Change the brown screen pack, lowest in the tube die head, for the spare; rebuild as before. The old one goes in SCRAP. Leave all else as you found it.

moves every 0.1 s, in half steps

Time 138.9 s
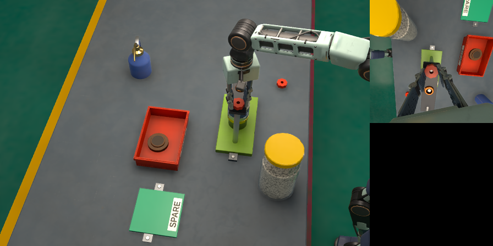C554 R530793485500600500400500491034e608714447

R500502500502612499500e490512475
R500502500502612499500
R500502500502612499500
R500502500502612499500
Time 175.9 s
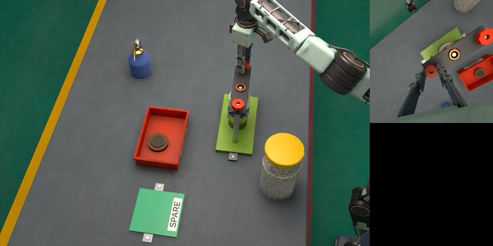C554 R537794526500600500453500412034e593736458

hold
R500504500500500500512
hold
hold
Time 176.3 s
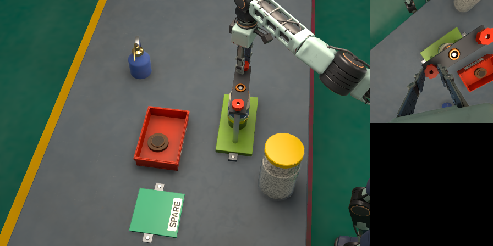C554 R537794526500600501452501412045e592736458

hold
R500498500498492501500
R500498500498454501500e501500504
R500500500500414500500
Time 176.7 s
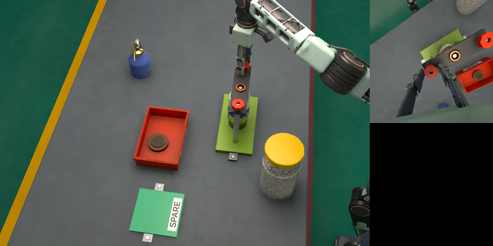C554 R537794526500600500458500409047e593736459

R500500500500392500500
R500498500500388500500
R501500502500392500500
R500500500500392500500e506490505
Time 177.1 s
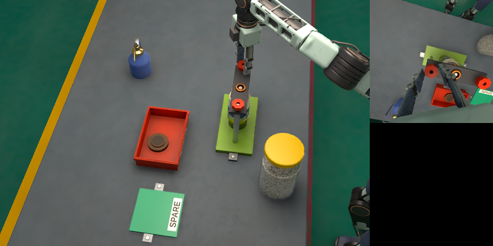C554 R537794526500600500543500410047e595733460

R499500498500390500500
R500500500500390500500
R500500500500388500500
R500500500497392500500e507494510
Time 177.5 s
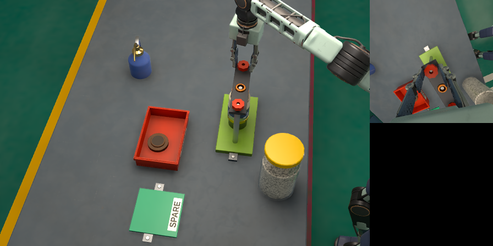C554 R537794526500600501592500462047e597730462

R499500498498392501500
R500500500500390500500
R500498500500390500500
R500498500500390500500
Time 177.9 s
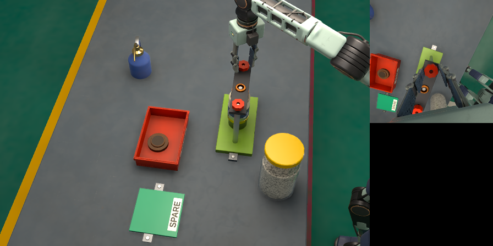C554 R537794526500600500592500540047e599727464

R498500501500388500500
R500500500500388500500e507494510
R500500500498390501500
R500500500498392501500
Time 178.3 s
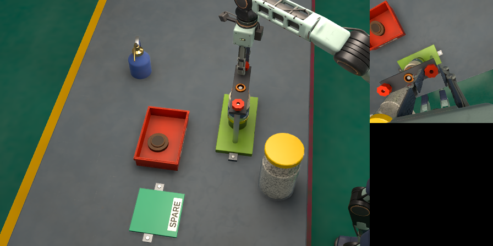C554 R537794526500600500531500595047e601725466

R500500500500392500500
R500500500500390500500
R499500498500388500500e507492510
R501500502500390500500
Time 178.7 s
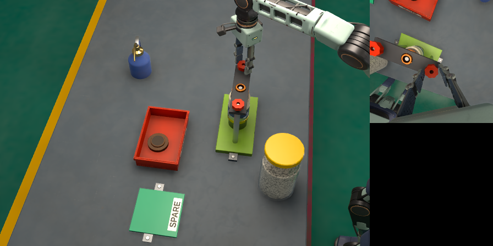C554 R537794526500600500444500583047e604723469

R500500500500390500500
R500500500498388501500
R500498500498392501500
R500500500500392500500e509496509
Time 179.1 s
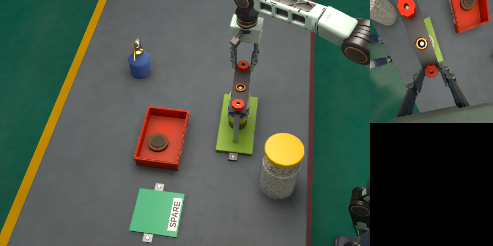C554 R537794526500600500401500514047e606722473

R500500500500392500500
R500500500498398501500
R500498500498434501500
R500500500500478500500
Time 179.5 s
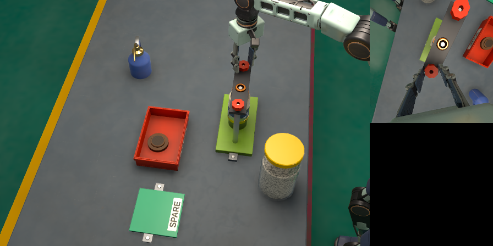C554 R537794526500600500414500449047e608721475

R499500498
R500500500500500500460
R500500500500500500460
R500500500500500500460
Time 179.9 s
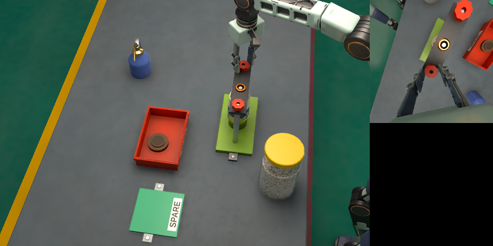C554 R537793526500600500415500447044e608721475

R500500500500500500460
hold
hold
R500500500500508500500
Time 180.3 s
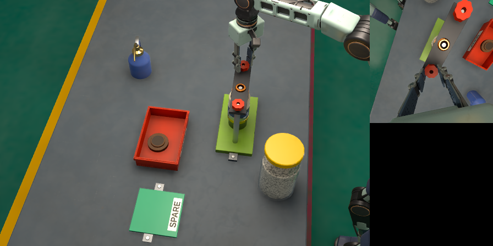C554 R537793526500600500415500447037e608721475

R500500500500546500500
R500500500500588500500
R500500500502608499500e488506479
R500500500502610499500
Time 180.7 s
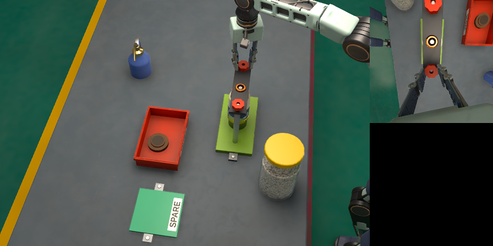C554 R537794526500600500401500488037e606722473

R500500500502612499500
R500500500502612499500
R500500500502610499500
R500500500502608499500e486510483
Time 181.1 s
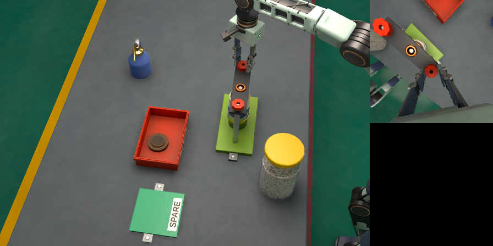C554 R537794526499600500431500573037e604723470

R500500500500608497500
R502500499500610497500
R502500499500612500500
R502500499500608500500
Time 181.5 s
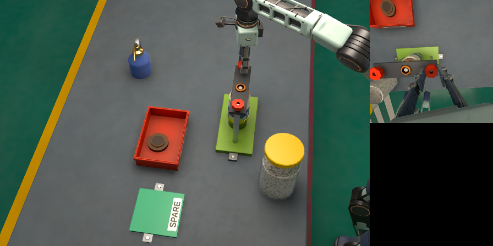C554 R537794526499600500506500600037e602724467

R502500499499610498500e483516487
R502500499499610498500
R502500499499610498500
R502500499499608498500
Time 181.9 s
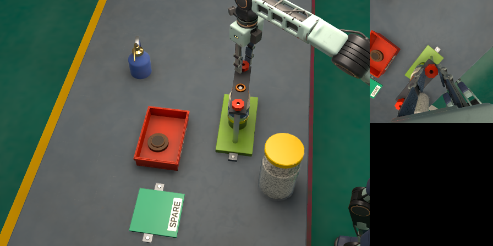C554 R537794526499600500571500571037e599727464

R502500499499608498500
R502500499502612499500e487514489
R502500499502610499500
R502500499500610497500
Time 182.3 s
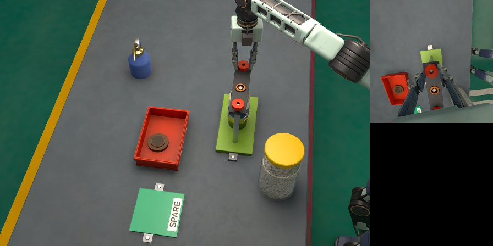C554 R537794526499600500599501487037e597729462

R500500500500610497500e487520492
R500500500500610497500
R499500498499608498500
R500500500499608498500
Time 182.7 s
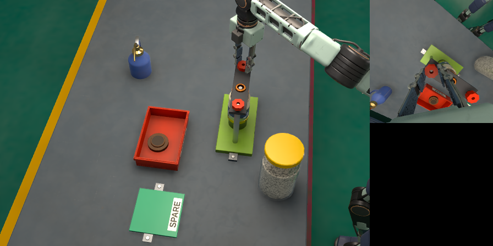C554 R537794526499600500565501424037e595732460

R500500500499610498500e488520494
R500500500499612498500
R500500500499610498500
R500500500499600498500
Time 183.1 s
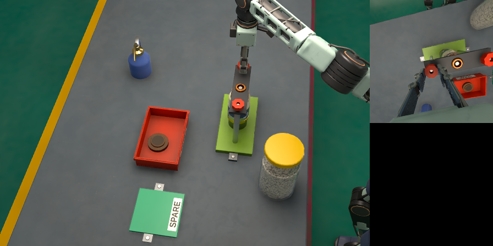C554 R537794526499600500479500402037e593735458

R500500500499562498500
R500500500500526500500
R500500500500504500500
hold
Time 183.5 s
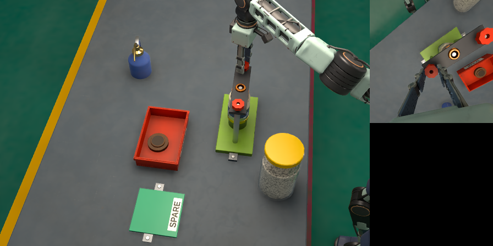C554 R537794526500600500452500412037e592736459

R500500500500500500510
hold
hold
hold
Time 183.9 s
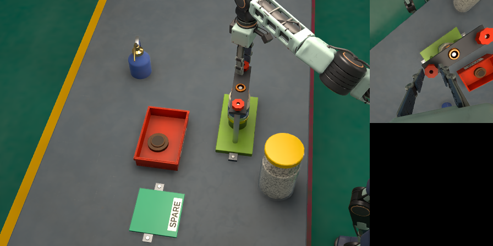C554 R537794526500600500452500412047e592736458

R500500500500492500500
R500500500500454500500e501500502
R500500500500414500500
R500500500500394500500
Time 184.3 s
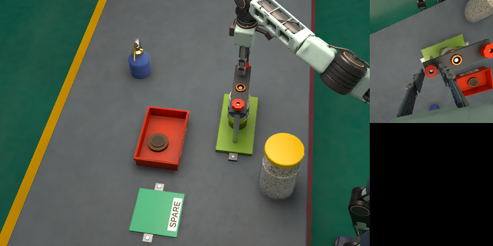C554 R537794526500600500484500401047e593735459

R500500500498392501500
R500500500498390501500e506490508
R500500500500388500500
R500500500500390500500
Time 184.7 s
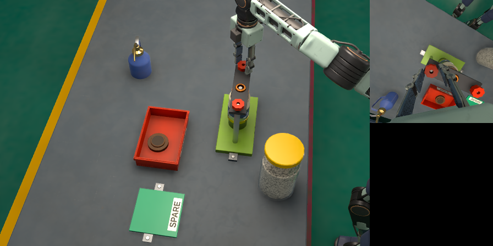C554 R537794526500600500562500421047e595733460

R500500500500392500500
R501500502500390500500
R499500498500390500500e507490507
R499498498500390500500
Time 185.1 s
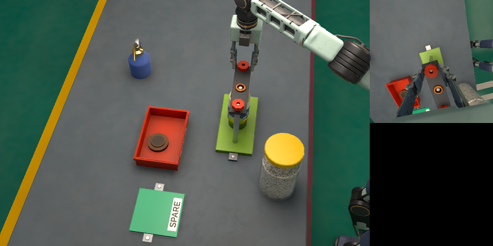C554 R537794526500600500600500490047e597730462

R500500500500390500500
R501500502500388500500
R500500500498388501500e507492510
R500500500500390500500
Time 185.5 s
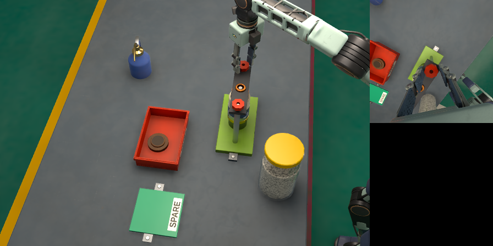C554 R537794526500600500574500567047e599727464

R499500498500390500500
R500500500500390500500
R501500502500390500500
R500500500500390500500
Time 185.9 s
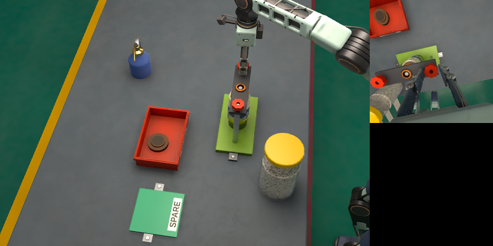C554 R537794526500600500512500599047e602725467

R500498500500390500500e508492511
R502500499500390500500
R499502498500390500500
R500500500500390500500
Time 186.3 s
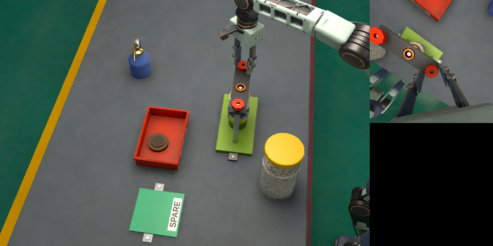C554 R537794526500600500428500569047e604723470

R500498500500390500500
R500500500498392501500e505498511
R500500500498390501500
R500500500500390500500
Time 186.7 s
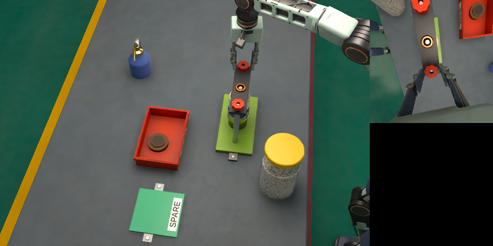C554 R537794526500600500400500494047e606722472

R500500500500398500500
R500500500500434500500
hold
hold
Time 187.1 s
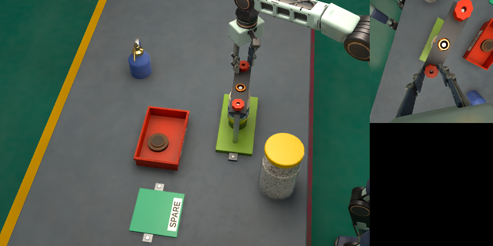C554 R537794526500600500415500448047e608721474

R500500500500500500460
R500500500500500500460
R500500500500500500460
R500500500500500500461
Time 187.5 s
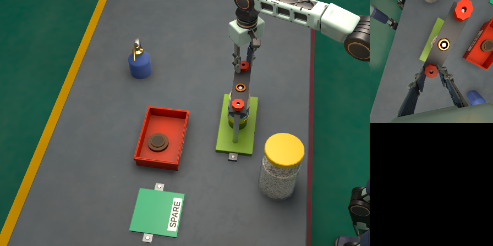C554 R537794526500600500415500447038e608721474

hold
hold
R500500500500508500500
R500500500500546500500
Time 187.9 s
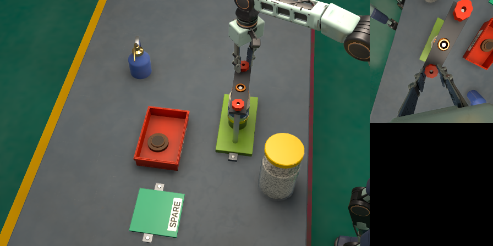C554 R537794526500600500414500449037e608721474

R500500500500588500500
R500500500500606500500
R500500500500610500500e487506482
R500500500502612499500
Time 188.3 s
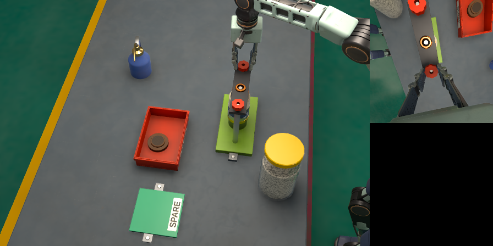C554 R537794526500600500402500520037e606722472

R500500500502608499500
R500500500502610499500
R500500500502610499500
R502500499500612500500e486510483
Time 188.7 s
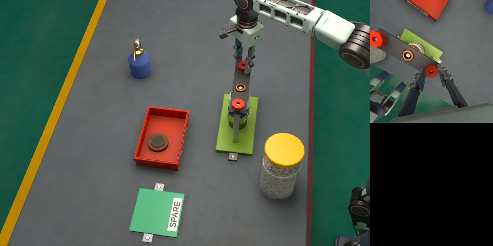C554 R537794526499600500448500585037e604723469

R502500499499608498500
R502500499500610497500
R502500499500610497500
R502500499500610500500
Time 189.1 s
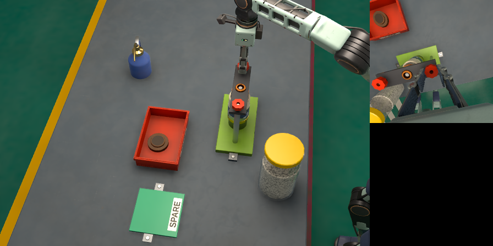C554 R536794526500600500526500597037e601726466

R502500499500610500500
R502500499502612499500e485514486
R502500499500612497500
R502500499499612498500
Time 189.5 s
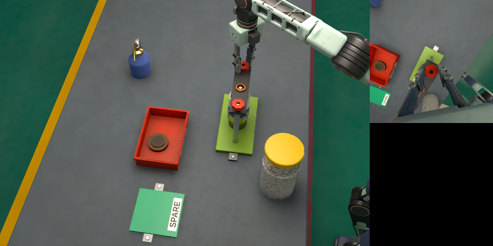C554 R537794526499600500584500555037e599728464

R502500499502608499500
R500500497500610497500e485516486
R500500497499612498500
R500500497499612498500
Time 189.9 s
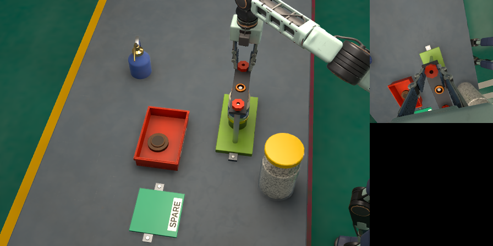C554 R537794526499600500594501466037e596730461

R499500498499608498500
R499500498499610498500e489520495
R499500498499610498500
R499500498499608498500
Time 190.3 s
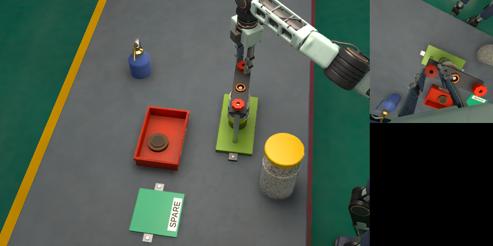C554 R537794526499600500540501408037e594733459

R500500500499610498500
R500500500499610498500e489520498
R500500500500604500500
R500500500500562500500
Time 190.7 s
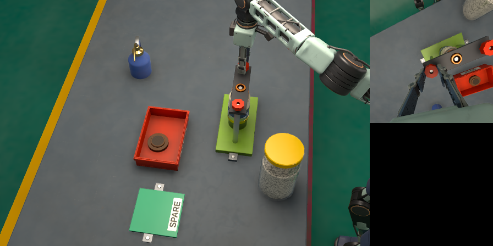C554 R537794526500600500462500408037e592736458

R500500500500524500500
hold
hold
R500500500500498500510
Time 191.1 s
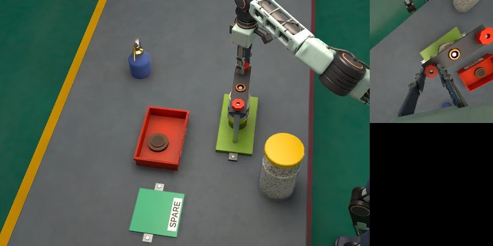C554 R537794526500600500452500412037e592736458

hold
hold
hold
R500500500500494500500
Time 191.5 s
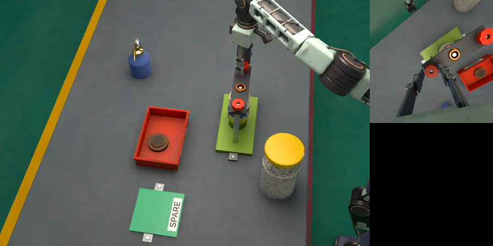C554 R537794526500600500453500412047e592736458

R500500500500456500500
R500500500500414500500
R501500502500392500500e506490508
R501500502500390500500
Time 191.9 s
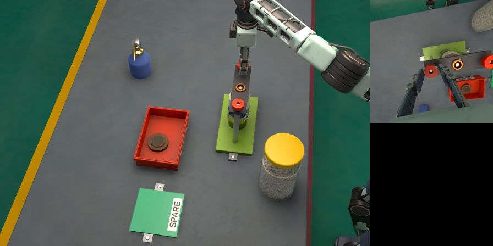C554 R537794526500600500503500400047e593735459

R500500500500388500500
R500498500500388500500
R500500500499392498500e506492508
R500500500499390498500
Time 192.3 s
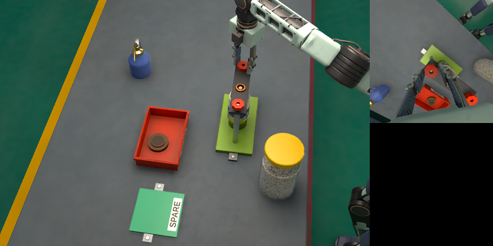C554 R537794526500600500569501427047e595732461

R499500498498390501500
R500498500498390501500
R500500500500390500500e507492507
R500500500500390500500
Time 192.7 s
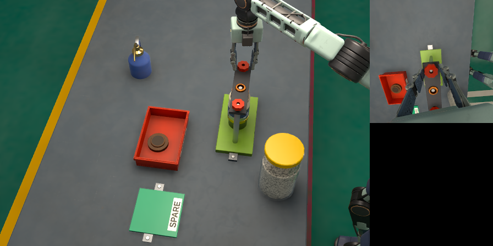C554 R537794526500600500599500512047e598729463

R499500498500392500500
R501500502500390500500
R500500500498390501500
R500500500498392501500e509492509
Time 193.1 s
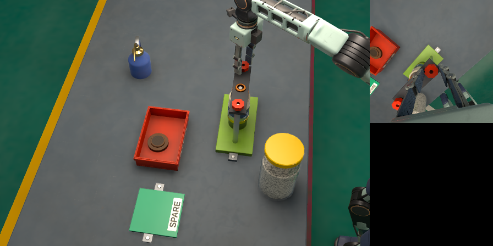C554 R537794526500600500559500581047e600726465

R500498500500392500500
R500500500500390500500
R500500500500390500500
R500500500500390500500
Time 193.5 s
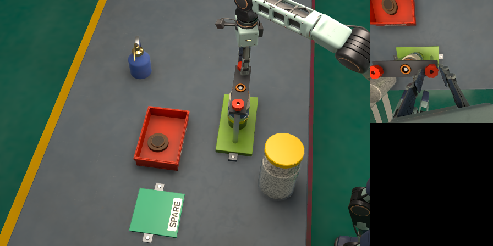C554 R537794526500600500481500598047e602724468

R499500498500390500500
R500500500498392501500e507494510
R500500500498388501500
R500500500500388500500
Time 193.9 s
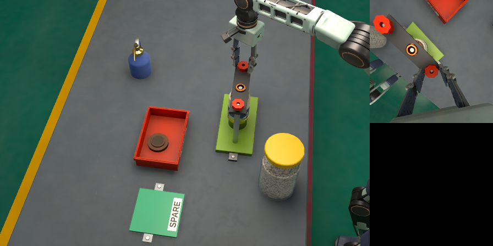C554 R537794526500600500416500554047e604723470

R500500500500388500500
R500500500500390500500
R501500502498390501500
R500500500498396501500e509496509
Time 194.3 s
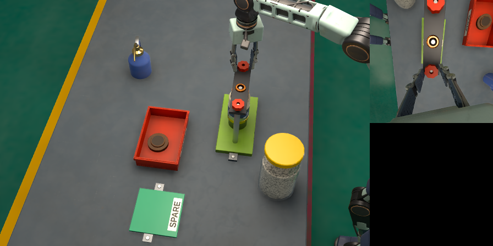C554 R537794526500600500403500474047e607722474

R500500500500436500500
R499500498500478500500
hold
R501500502500500500460
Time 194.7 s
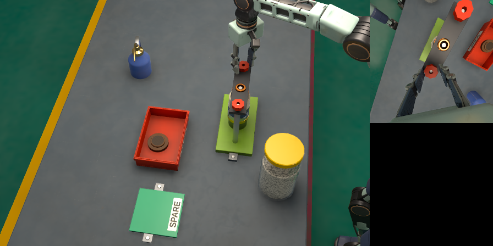C554 R537794526500600500415500447047e607721474

R500500500500502500460
R500500500500502500460
R500500500500500500463
hold
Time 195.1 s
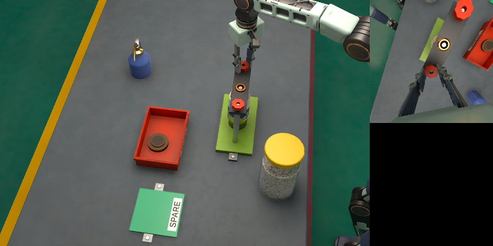C554 R537794526500600500415500448035e607721474

hold
R500500500500508500500
R500500500500544500500
R500500500500584500500
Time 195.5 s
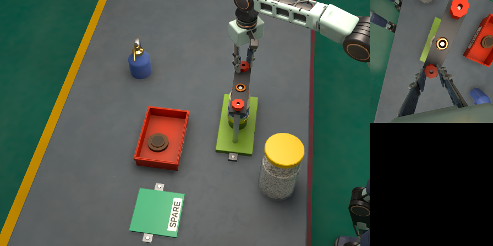C554 R537794526500600500408500460034e607722474

R500500500500602500500
R500500500502608499500
R500500500502604499500
R500500500502608499500e487508482
